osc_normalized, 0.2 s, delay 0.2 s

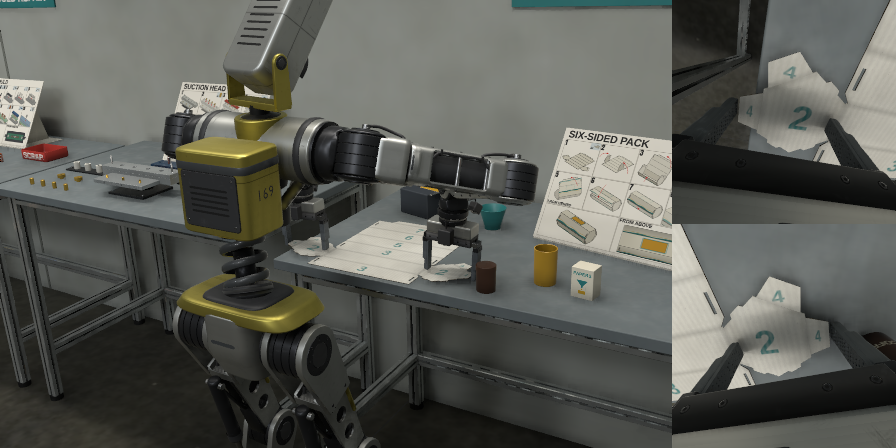R 423 -214 818, 0 5 -100, 1 -100 -5, 110. L 421 205 817, 0 -5 -100, 1 -100 5, 110. Base. Camera -1109 -975 1545, 77 54 -33, 56 -83 -6

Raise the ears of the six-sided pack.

[-0.001, 0.048, 0.143, 0.000, 0.000, 0.000, -1.00, 0.001, -0.049, 0.142, 0.006, -0.005, 0.000, -1.00, 0.000, 0.000, 0.000]
